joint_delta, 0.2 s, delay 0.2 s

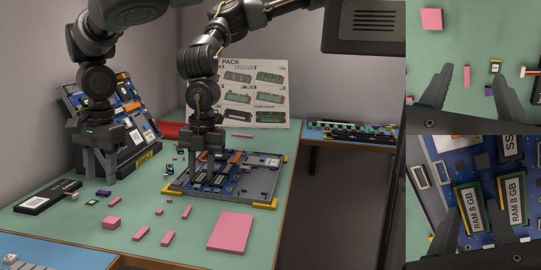R joints 71 -15 -114 74 -67 -12 87, 399 80 849, 0 0 -100, -100 -5 0, 35. L joints 77 32 -104 77 -68 -6 34, 556 294 898, 0 0 -100, 98 -20 0, 50. Torso joints 871. Base. Camera 95 987 1222, 30 -91 -27, -95 -32 3

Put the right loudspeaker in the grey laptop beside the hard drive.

R529519525550473505521500 B500500500
